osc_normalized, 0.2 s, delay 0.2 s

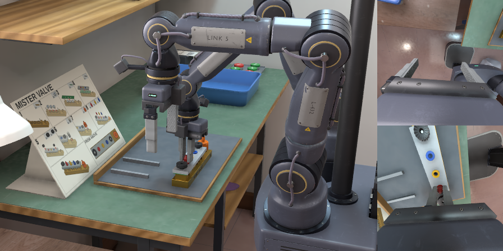R 417 -80 887, 0 0 -100, -99 17 -1, 13. L 327 362 1135, 0 0 -100, 0 -100 0, 110. Base. Camera -96 1501 1630, 29 -89 -36, -95 -31 2

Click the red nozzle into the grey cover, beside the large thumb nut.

[0.001, 0.000, 0.002, 0.000, 0.000, 0.000, 0.52, 0.000, 0.000, 0.000, 0.000, 0.000, 0.000, -1.00, 0.000, 0.000, 0.000]
